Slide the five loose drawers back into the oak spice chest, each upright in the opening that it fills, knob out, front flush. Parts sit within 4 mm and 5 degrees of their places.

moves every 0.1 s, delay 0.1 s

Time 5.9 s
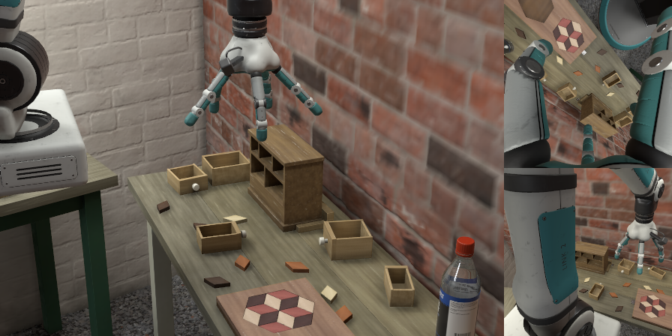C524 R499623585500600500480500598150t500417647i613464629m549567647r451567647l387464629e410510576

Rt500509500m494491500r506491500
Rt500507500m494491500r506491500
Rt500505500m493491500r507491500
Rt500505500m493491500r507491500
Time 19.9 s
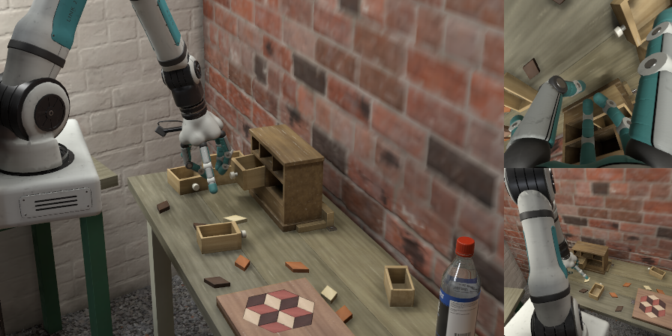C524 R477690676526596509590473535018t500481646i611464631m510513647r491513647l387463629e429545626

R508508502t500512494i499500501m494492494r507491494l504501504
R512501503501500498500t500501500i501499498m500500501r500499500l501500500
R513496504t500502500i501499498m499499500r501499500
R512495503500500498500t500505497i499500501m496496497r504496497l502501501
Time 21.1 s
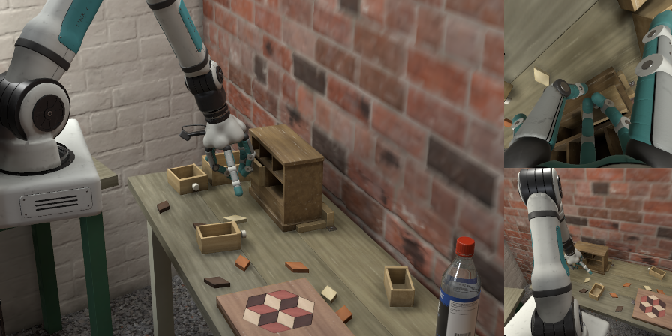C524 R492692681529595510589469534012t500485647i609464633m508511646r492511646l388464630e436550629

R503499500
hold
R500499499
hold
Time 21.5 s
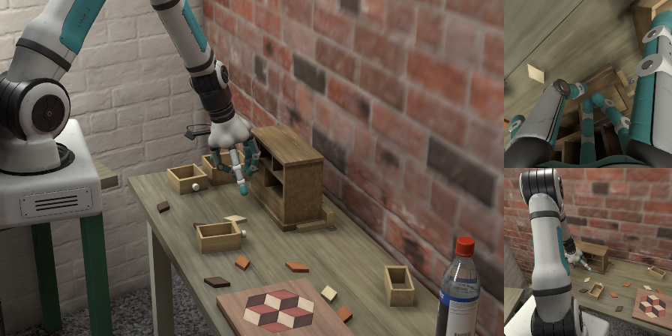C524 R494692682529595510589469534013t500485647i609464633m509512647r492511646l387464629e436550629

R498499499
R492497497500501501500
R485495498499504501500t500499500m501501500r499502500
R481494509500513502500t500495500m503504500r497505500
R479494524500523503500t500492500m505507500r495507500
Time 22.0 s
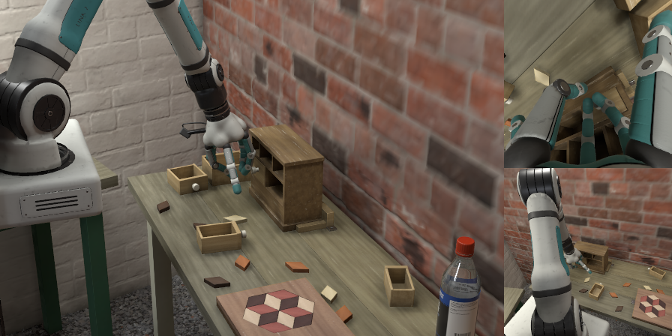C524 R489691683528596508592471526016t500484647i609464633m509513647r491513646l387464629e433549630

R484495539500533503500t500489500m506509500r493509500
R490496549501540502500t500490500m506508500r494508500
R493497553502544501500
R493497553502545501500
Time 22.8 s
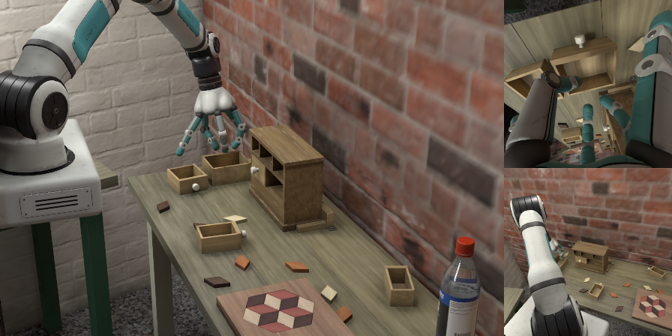C524 R480691724516597482559476423041t500471647i609464633m517523647r483523646l387464629e433576657

R495507528501526501500
R497505518500519502500
R499502508500510502500
hold
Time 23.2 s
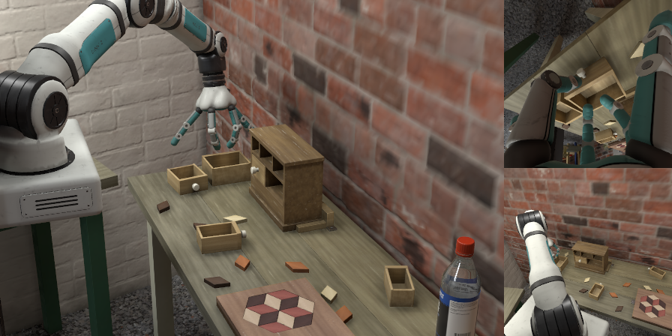C524 R478694733508597478535477409041t500471647i609464633m517523647r483523646l387464629e435589662

hold
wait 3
R500498499
hold
hold
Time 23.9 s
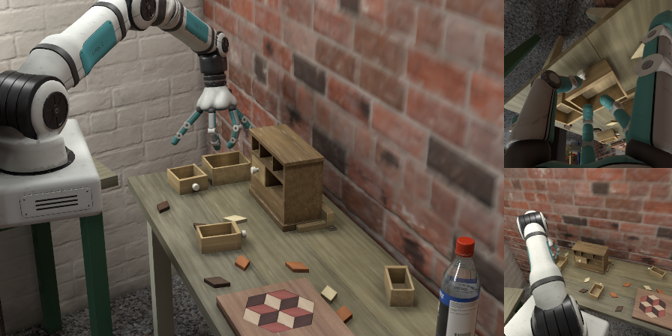C524 R478694733508597478535477409041t500471647i609464633m517523647r483523646l387464629e435589662

hold
R499505499501501500500
R499512499
R499517498
R499517498t500502500m499499500r501499500
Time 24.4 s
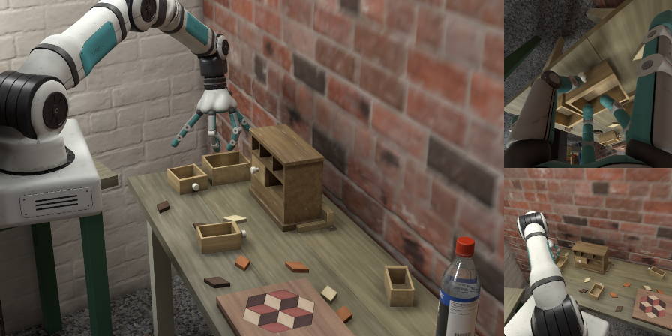C524 R478698733508597479535478409041t500471647i609464633m517523647r483523646l387464629e435591663

R499516498501500499500t500505500m497496500r503497500
R499513499501501499500t500505500
R499507498t500505500m497496500r502496500
Rt500505500m497496500r502496500
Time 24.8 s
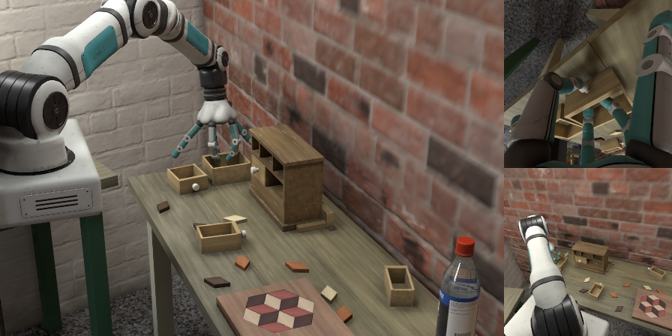C524 R478705732508598479534478408034t500476647i609464633m515520647r486520646l387464629e435594664

Rt500501500m497496500r502496500
R499499499t500501500m499499500r501500500
Rt500509495i502499498m496494496r504494496l502500502
Rt500517491i499500501m492489493r508489493l506502505
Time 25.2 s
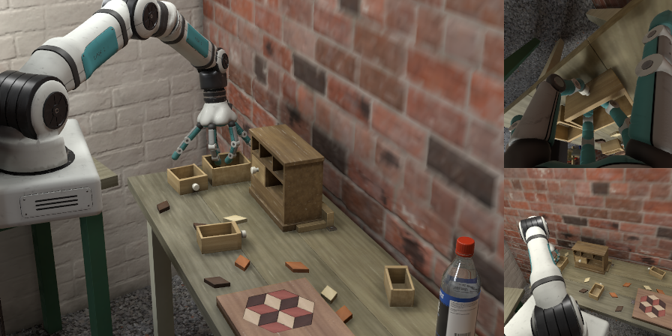C524 R478705732508598479534478408029t500478647i609464633m513518647r487518647l387464629e435594664

Rt500518490i496502503m491487492r509487492
Ri494502505m492487492l506502505
Rt500517491i494502505r508487493l506502505
R499497498i494502505r507487493l506502505
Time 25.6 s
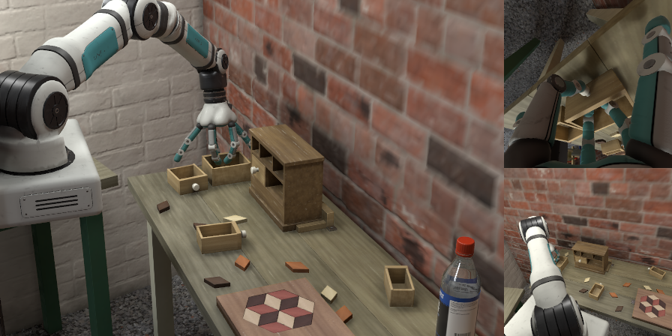C524 R478705732508598480534478408026t500480646i604466637m511517646r488517646l394466635e435594664

Ri496501503l506502504
Rm493487492l506502504
Rl507502504
Rt500516491r506487493l507502504
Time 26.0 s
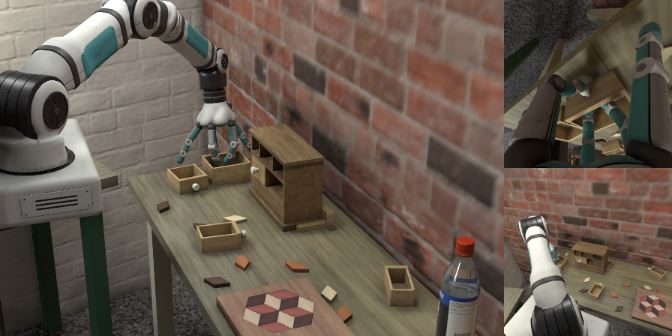C524 R478705732508598480534478408025t500480646i600467640m511517646r488517646l402468640e435594664

R499494499
R499486499m494487493l506502503
R498476495501496499500
R497467489502488499500
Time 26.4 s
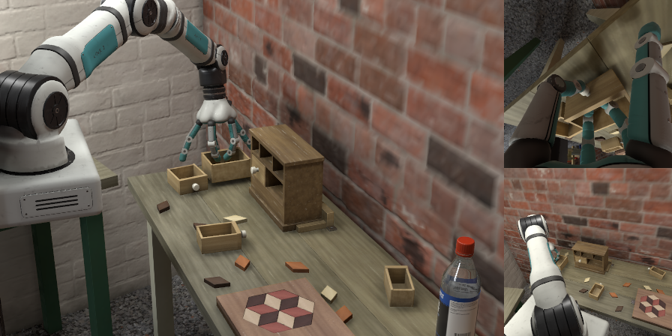C524 R478700732509598480535478409026t500479646i600467640m511517646r488517646l409470644e435589662

R493467478501480500500
R490476464499472501500
R488484454498466502500
R487488448498462502500
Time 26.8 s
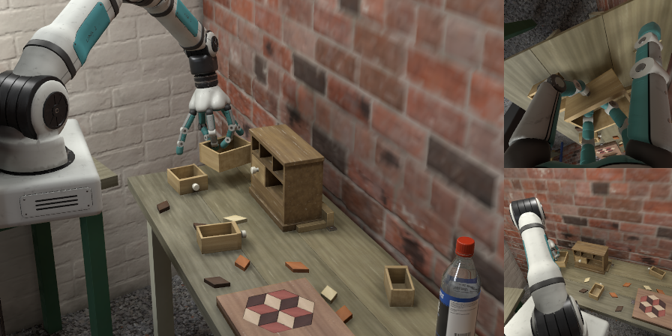C524 R475690718514598485568480430026t500479646i600467640m511517646r488517646l410471644e430568652

R487491444499460502500
R488494439500460502500
R492497437500462502500
R497499436500466502500
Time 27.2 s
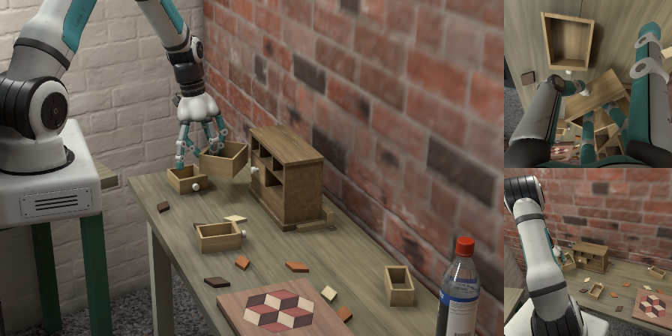C524 R470687694518598496596482479025t500479646i600467640m511517646r488517646l410471645e427550636

R504501436500471501500
R510501437500476500500
R513501439500480500500
R515501442500483500500m495487493r505486493l501500501
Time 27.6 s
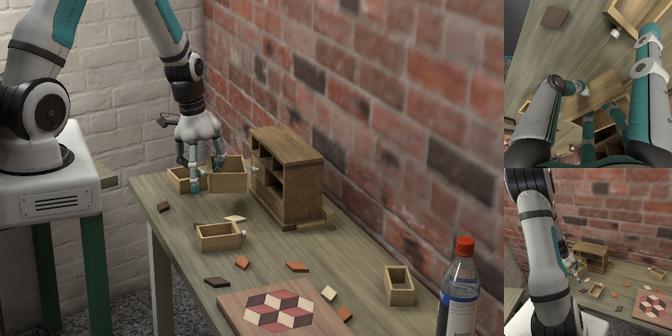C524 R474688668517598504597483516025t500479646i600467640m511517646r488517646l410471645e428542621

R517502449499486499500
R522502464499490498500
R524502480499493498500
R522501494500496499500
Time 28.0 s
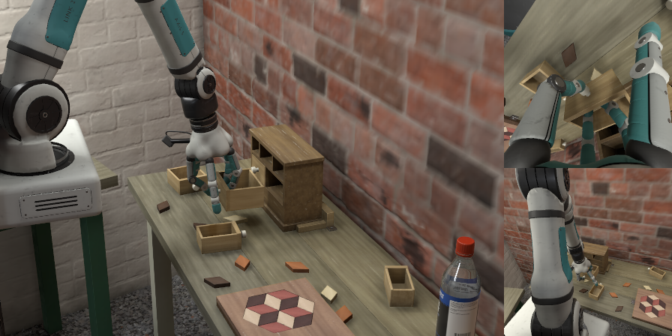C524 R483690652518598506593481532025t500479646i600467640m511517646r488517646l410471645e432541614

R516500501
hold
hold
R499498499500500499500m496486493l500500499
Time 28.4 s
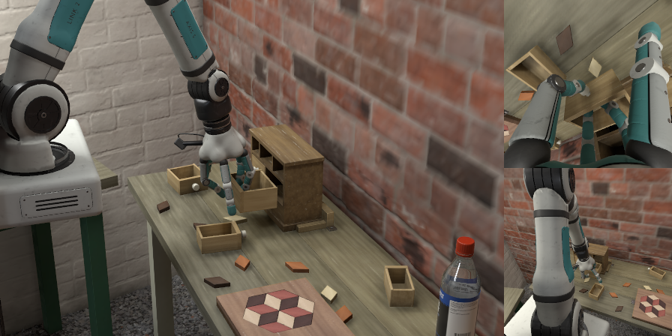C524 R488690652518598506593481533025t500479646i600467640m511517646r488517646l410471645e435542614

hold
R500499499
hold
hold
R500499499
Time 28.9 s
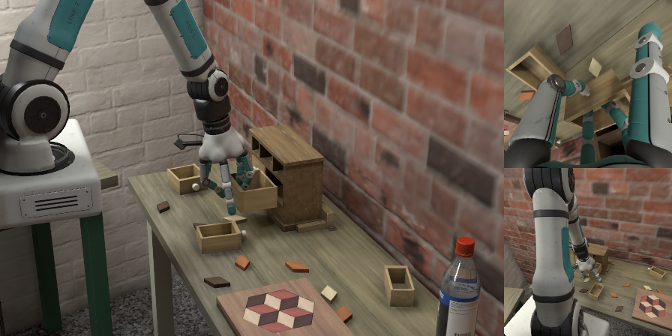C524 R488690652518598506592481533025t500479646i600467640m512517646r488517646l411471645e435542615

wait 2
R503499500501499499500
R506499501501499498500
R508499502
R509498503
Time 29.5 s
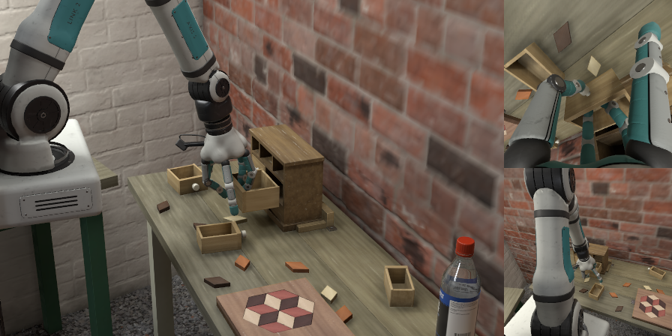C524 R490690653519598507592479534025t500479646i600467640m512517646r488517646l411471645e436543615

R513498504
R517498505
R517499505
R514498505
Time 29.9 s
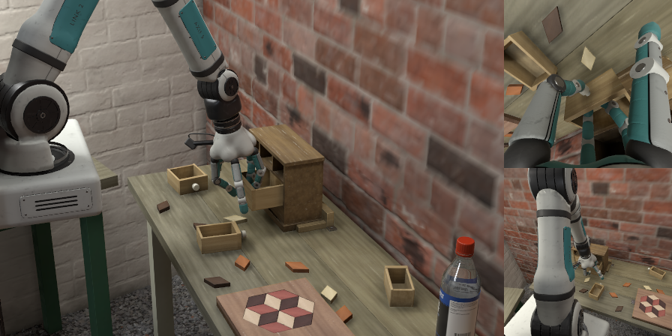C524 R496690655519598507592479534025t500479646i600467640m512516646r488516646l411471645e439545616

R508498502
hold
hold
hold
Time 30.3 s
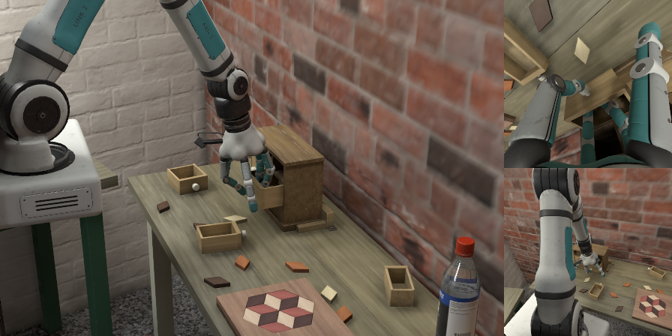C524 R499690657519598507592479534025t500479646i600467640m512516646r488516646l411471645e440545617

hold
R500499500t500513493m497490495r504490494
Rt500505498m499496498r501496498
R500499499t500499500m500501500r500501500
hold
Rt500500499m501501500r499501500
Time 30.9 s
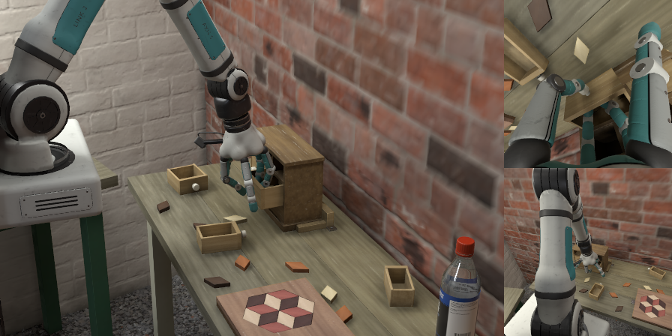C524 R499690657520598507592479534028t500477647i600467640m512518646r488518646l411471645e440546617

R500498499t500500499
R498492499t500498500i501500499m503503500r497502500l498500499
R497486498500500499500t500499500i513496489m500499500r499500500l477493485
R496483497m498497501r502497501
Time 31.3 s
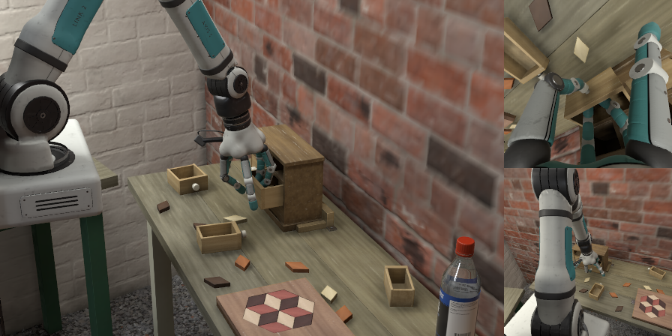C524 R499687657520598507592479534032t500475646i601467639m514519646r486519646l406470642e438544615

R494485497500500498500m496495501r505494501
R485491494500500498500m497496500r503497500
R476497491501500498500m496495499r503496499
R473504489501499499500t500505499i501500499m497496498r503496498
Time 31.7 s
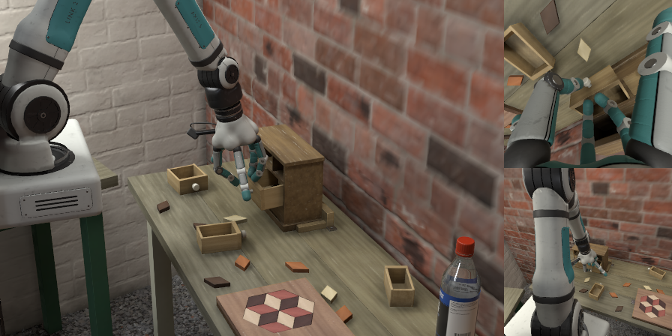C524 R493684654523597508591476533025t500475646i612464630m510514647r490515646l388464630e432540612

R476509490501499499500t500514493i498501501m493490493r507490493l504501503
R484514493502499500500t500502500i501500499m499499500r501499500l499499499
R491517496t500501502r499500502l499499499
R499517498501500500500
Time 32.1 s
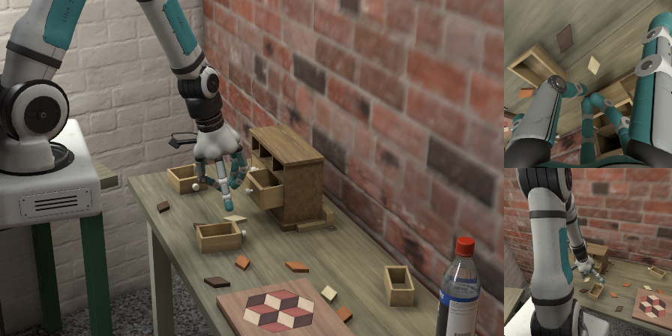C524 R486689652523597510591475534014t500481645i609465633m508510645r492511645l388463630e432540613

R503514500501500499500t500502502
R508508502501500499500t500505500
R511502503501500499500t500509495i501500499m496494496r505494496l502501502
R513497503501500498500t500502500i503499497m500500501r501500500l499500500
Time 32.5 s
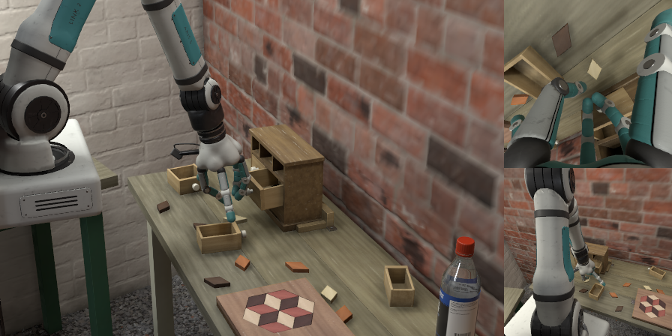C524 R489694653524596511590473534012t500486646i610464632m508511646r492511646l388463630e436543616

R512495503500500498500t500500501m501501501
R512495504
R513497505500500499500r499502501
R514498504500501499500i503499497
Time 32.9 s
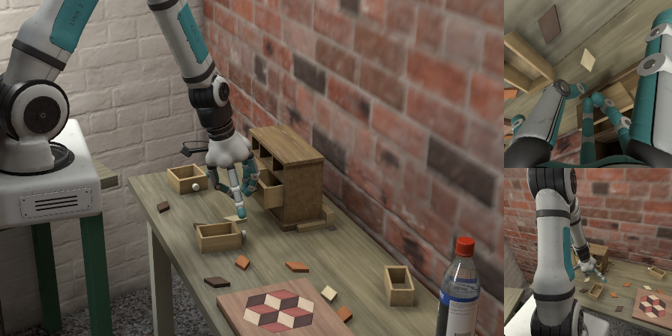C524 R494692655526596511590472534012t500485647i611464631m509511646r492511646l388463630e438544616

R515498504m500502501
R514499504500500499500
R513499504
R511499503m500501500
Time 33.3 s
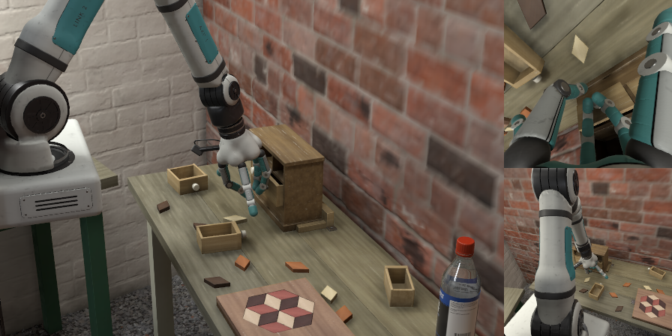C524 R501692657527596510590471534013t500485647i612464630m509512647r491511647l388464630e440546617

R508499502
hold
hold
hold
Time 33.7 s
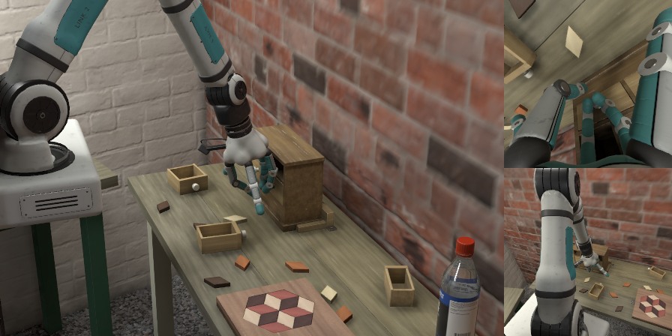C524 R503692658527596511590471533013t500485647i612464630m509512647r491512647l388464630e441547618

hold
R491497496500499501500
R481496496500497501500t500499500m501501500r499501500
R470496504498487502500t500496500m502502500r498503500
R461497515495476502500
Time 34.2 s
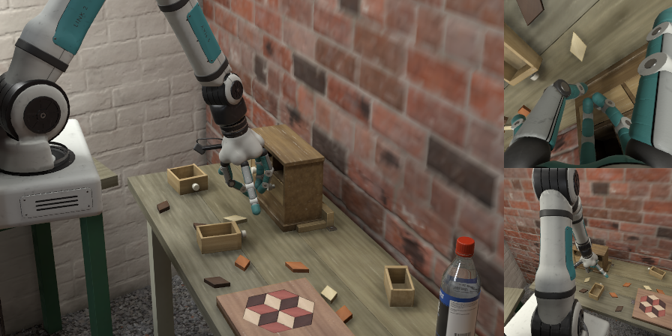C524 R498691657526596511588472537014t500485647i612464630m509513647r491512647l388464630e438544617

R456500527492466502500
R455501535491459502500m501501500
R456502539490455503500
R458502540490453503500
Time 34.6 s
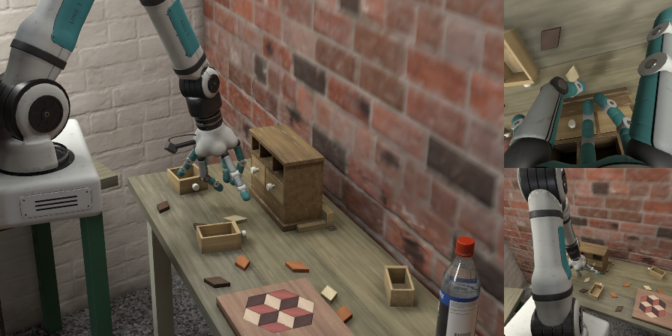C524 R479692670517598511557481580020t500482647i612464630m511514647r490514647l388464630e431544624

R462502542491453504500
R467502542492454504500
R478502541493457504500
R488502538495463504500
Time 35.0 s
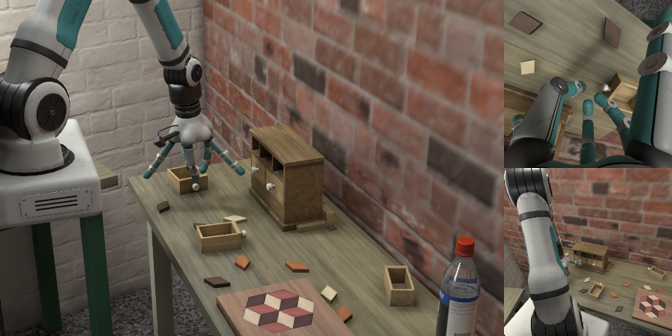C524 R463693688507600505493496600020t500482647i612464630m511514647r490515647l388464630e428549634

R498501529496471504500
R504500519497479504500
R504500509499488503500
hold
